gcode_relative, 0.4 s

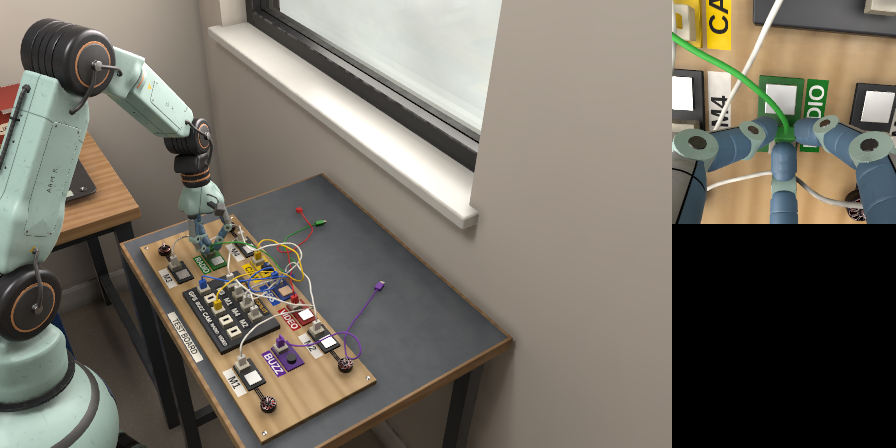R 394 21 53, -10 -19 -98, -69 72 -7, 9, tips 0 -13 147, 11 9 147, -9 5 144. Base. Camera -310 -828 934, 64 46 -61, 59 -81 0

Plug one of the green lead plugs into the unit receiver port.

G91 G1 X1.5 Y5.3 Z-2.2 A0.0 B0.0 C0.0 S0.0
M100 (thumb) 0.0 -1.2 0.5
M100 (index) 1.3 1.4 1.3
M100 (middle) -1.4 1.1 0.6
